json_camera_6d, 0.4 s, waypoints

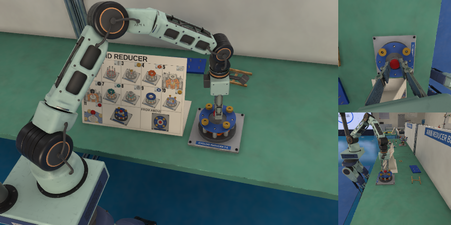R 178 -8 1223, 8 67 74, -3 74 -67, 30. Base. Camera 1024, -8 -67 -74
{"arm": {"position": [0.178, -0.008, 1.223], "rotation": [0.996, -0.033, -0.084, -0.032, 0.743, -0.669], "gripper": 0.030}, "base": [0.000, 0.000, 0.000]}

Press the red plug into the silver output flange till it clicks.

{"arm": {"position": [0.179, 0.001, 1.233], "rotation": [0.996, -0.026, -0.089, -0.041, 0.736, -0.676], "gripper": 0.022}, "base": [0.000, 0.000, 0.000]}
